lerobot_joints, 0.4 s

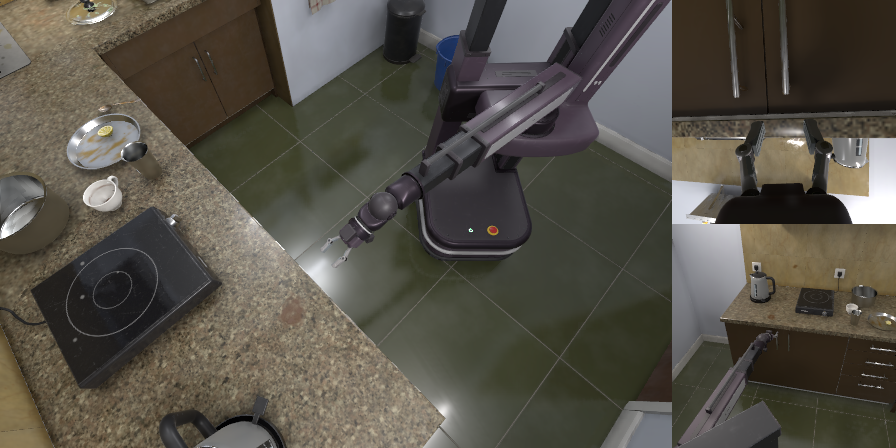R joints 52 68 98 -3 -28 3, 552 -647 351, 53 -71 -47, 80 60 0, 42. Torso joints 408. Camera 873 -586 1171, -46 -5 -89, -3 100 -4
{"j1.pos": 51.9, "j2.pos": 68.5, "j3.pos": 97.6, "j4.pos": -2.7, "j5.pos": -27.8, "j6.pos": 3.2, "grip.pos": 60, "t1.pos": 407.6}

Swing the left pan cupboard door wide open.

{"j1.pos": 51.9, "j2.pos": 69.2, "j3.pos": 98.4, "j4.pos": -2.6, "j5.pos": -28.7, "j6.pos": 3.1, "grip.pos": 60, "t1.pos": 360.0}
